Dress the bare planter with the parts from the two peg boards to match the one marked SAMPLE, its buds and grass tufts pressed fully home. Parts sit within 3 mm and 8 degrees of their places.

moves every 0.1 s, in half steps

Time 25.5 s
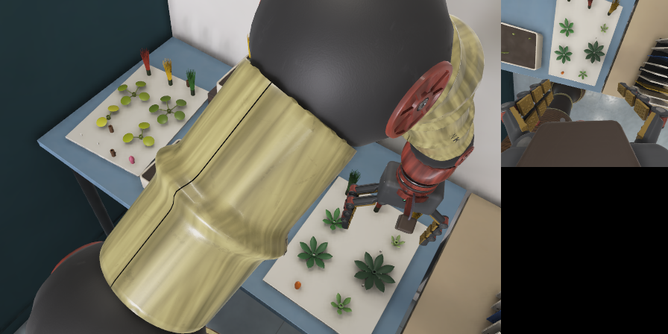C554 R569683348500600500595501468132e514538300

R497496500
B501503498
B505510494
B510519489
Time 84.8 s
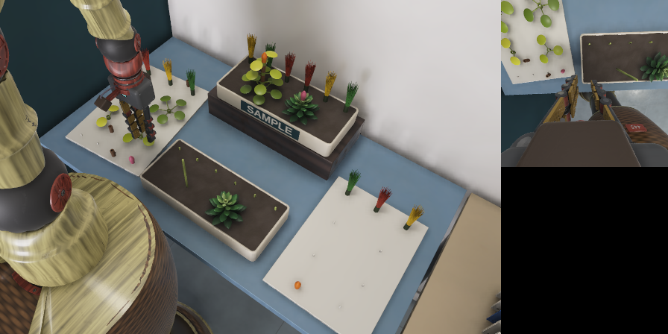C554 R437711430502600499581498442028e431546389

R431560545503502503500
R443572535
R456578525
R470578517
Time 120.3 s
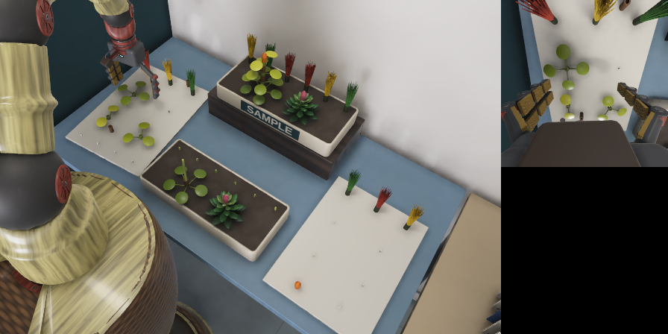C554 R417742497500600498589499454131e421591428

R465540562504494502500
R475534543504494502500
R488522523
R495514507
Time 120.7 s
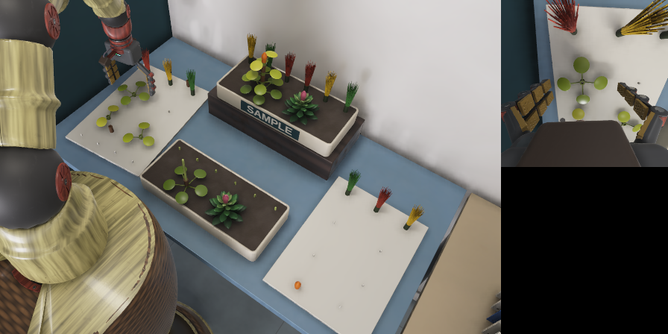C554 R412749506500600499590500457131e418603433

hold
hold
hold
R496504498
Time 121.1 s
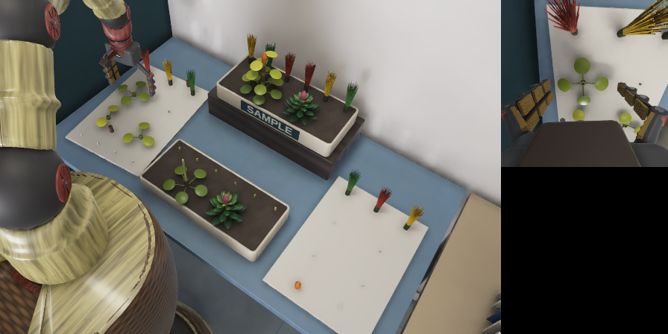C554 R412750506500600500590500457131e418603434

R494512499500502500500
R496520501
R497520500
R499514498
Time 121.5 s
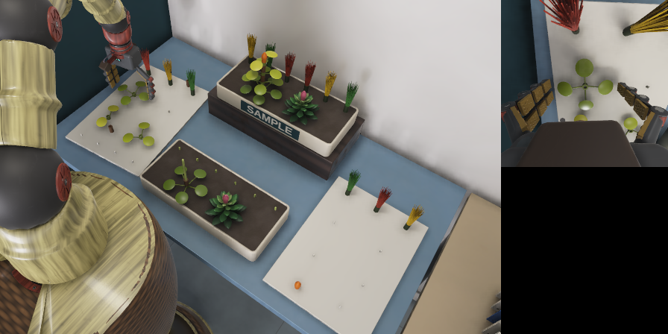C554 R411755506500600499590500456131e417607435

R499508496
R500500497
R500498497
R500496497502500499480
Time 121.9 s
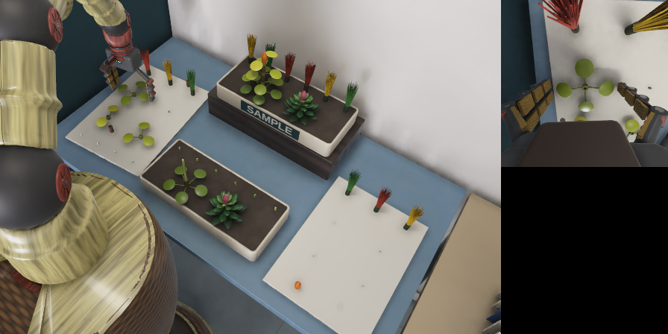C554 R411756506500600500590500456131e417609435

R500496497
hold
hold
hold
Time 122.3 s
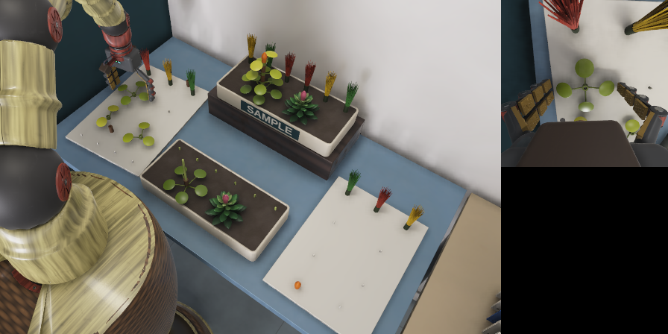C554 R411756506500600500590500456128e417609435

hold
hold
hold
hold
hold
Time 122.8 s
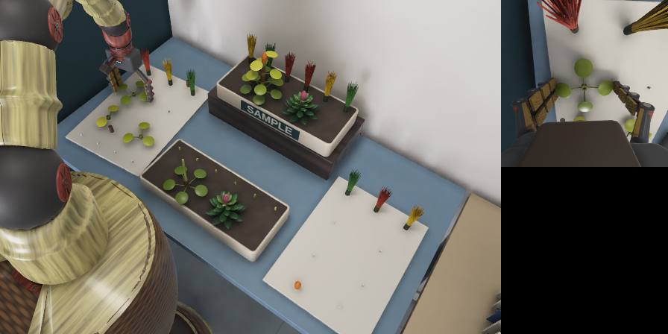C554 R411756506500600500590499456115e417609435

R499496498501500502495
hold
hold
hold
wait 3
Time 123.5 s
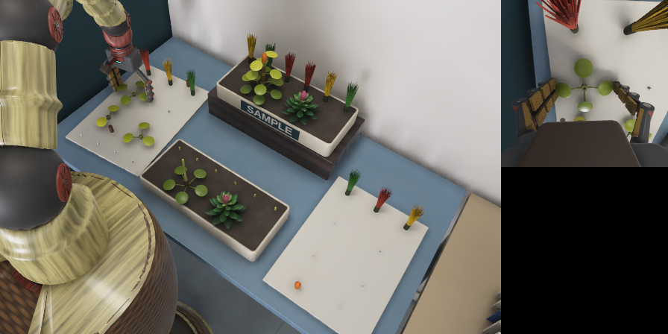C554 R411756506500600500590500456115e417608435

R499486498
R500472497
R504450486
R515436470500498500500
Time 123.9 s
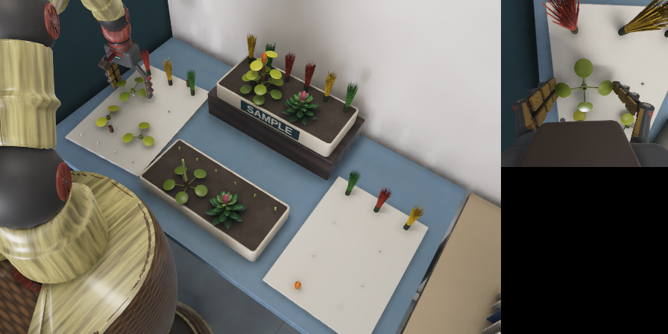C554 R412749505500600501590501456115e417603433

R529430446500494500500
R538434426497492500500
R545440415497492500500
R548448413497494500500
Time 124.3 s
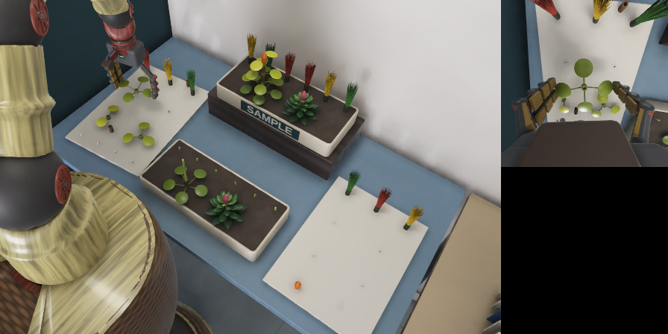C554 R421736489500600501592501462115e422585425

R547454411497494500500
R548458410497494500500
R550460409497494500500
R549460407497494500500
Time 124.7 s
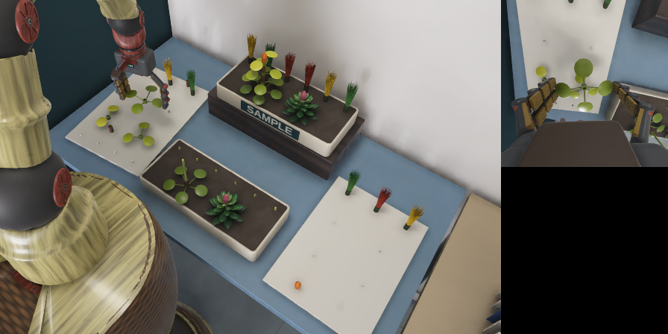C554 R431727471499600501594501466115e428571414

R549458407497494500500e527454448
R549460407497492500500e526458446
R549460407497492500500e526462446
R550460409499494498500
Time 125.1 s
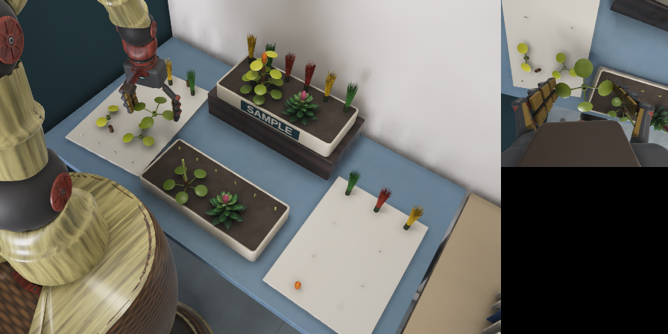C554 R442719451499600501596501471115e434560400

R550460409497494497500
R549460407496494498500
R550460409497494500500
R550462409497494500500
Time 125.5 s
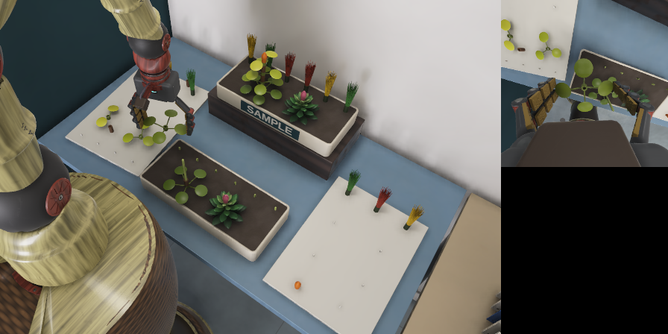C554 R453711432499600501597501476115e439550386

R550464409497494500500
R548466410499494498500
R543474422499494498500
R532486438496494498500
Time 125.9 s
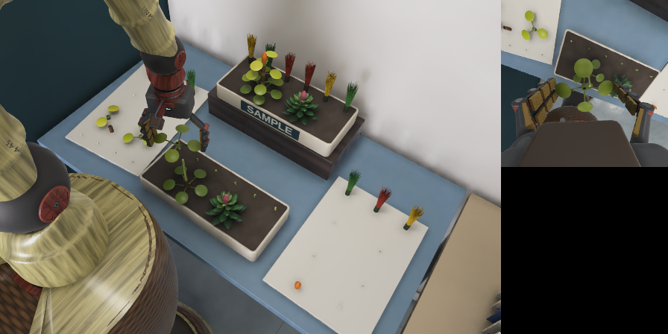C554 R463705414499600502598501481115e442543371

R518498465496496498500
R507504487
R503504495499498498500
hold
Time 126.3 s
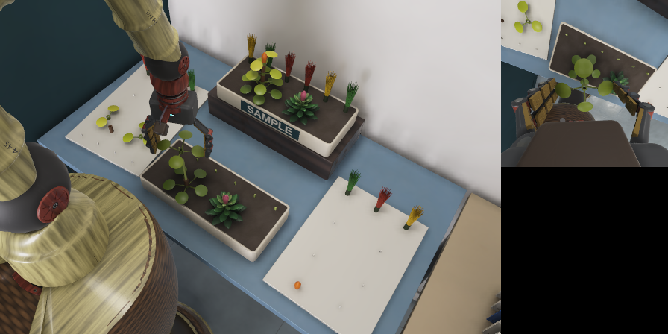C554 R464706412500600500598500483115e443543370

hold
hold
hold
hold
hold
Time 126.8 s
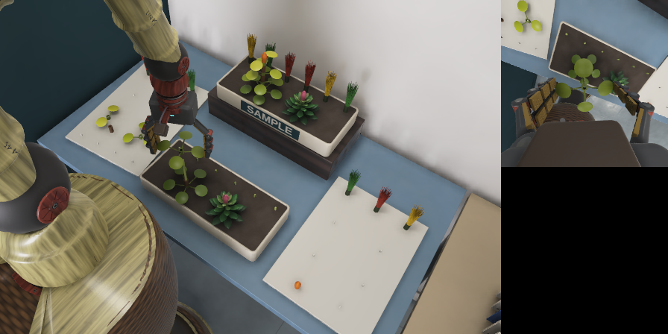C554 R464706411500600500598500483115e443543370

hold
hold
R500506497
R500516500500500497500
R500524500500498497500
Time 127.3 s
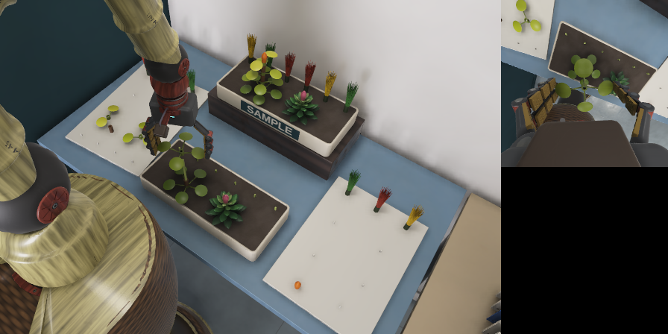C554 R464708412501600500598499483115e444544372

R500526500500498497500
R502522499
R500514497
R499510496
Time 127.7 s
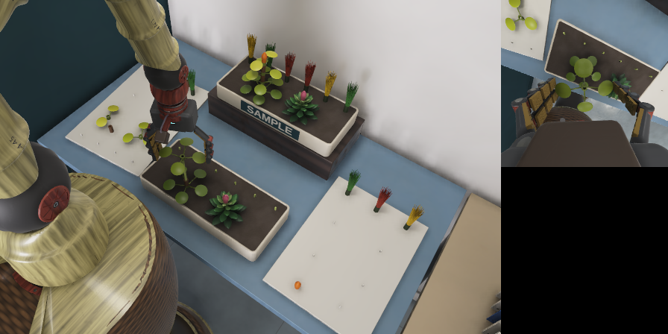C554 R464713412502600500599498484115e445547376

R499506496
R500502497
hold
hold
